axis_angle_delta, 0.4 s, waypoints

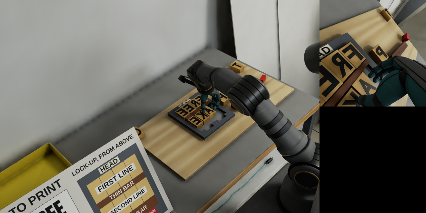R 528 -96 49, -2 25 -97, 0 -97 -25, 39, tips 12 14 105, 18 65 106, 3 65 106. Base. Camera -239 719 1082, 59 -45 -67, -67 -74 -9

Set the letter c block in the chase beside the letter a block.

position: 2.9 6.3 2.3; rotation: -0.15 -0.05 0.99 23.3; gripper: 5.9; thumb: 0.0 -1.0 0.0; index: 0.0 1.0 0.0; middle: 0.0 1.0 0.0
